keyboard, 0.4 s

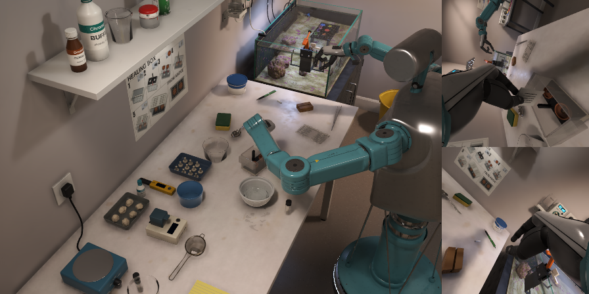R 437 1090 1918, -43 89 14, -84 -46 28, 4, tips 15 33 124, 16 61 125, 7 43 74. L 137 1148 1457, -25 89 38, -67 12 -73, 0, tips 15 -39 124, 16 -52 126, 7 -44 63. Base. Camera 1288, -1 63 77, 100 2 0

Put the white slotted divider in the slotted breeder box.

L> f26
